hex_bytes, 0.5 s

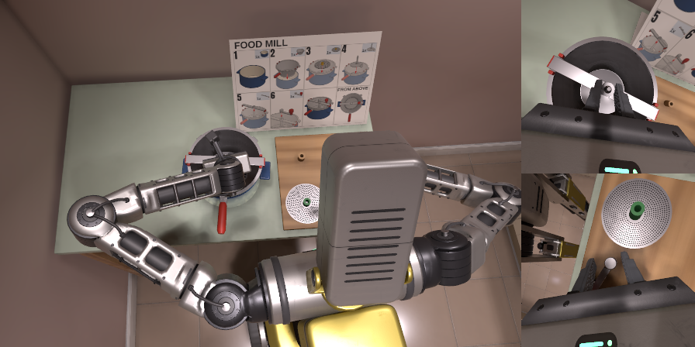R 250 1113 307, -40 89 -24, -52 0 86, 45. L -83 997 409, -13 83 55, 97 -1 24, 22. Base. Camera 1149, 1 94 34, 100 -1 0

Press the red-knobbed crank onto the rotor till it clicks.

8008008008008008009678707FF748800800800FF3800800800
